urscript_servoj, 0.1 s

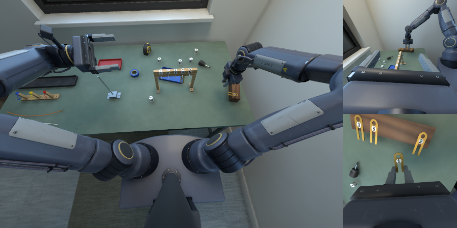R joints 50 23 46 104 135 -55 101, 451 -345 98, 15 -3 -99, -99 -7 -15, 21. L joints 27 10 5 101 63 91 48, 421 185 348, 17 -98 -8, -96 -14 -26, 110. Torso joints 428. Camera 31 -4 639, 40 -3 -91, -6 -100 0
servoj([0.8729, 0.3963, 0.7945, 1.8172, 2.3548, -0.9678, 1.7678]) # right
rq_move(207) # right
servoj([0.4689, 0.1676, 0.0864, 1.7570, 1.0948, 1.5945, 0.8431]) # left
rq_move(0) # left
set_torso([0.428])

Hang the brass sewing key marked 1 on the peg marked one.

servoj([0.7703, 0.3203, 0.7832, 1.9860, 2.2178, -0.9028, 1.8959]) # right
rq_move(255) # right
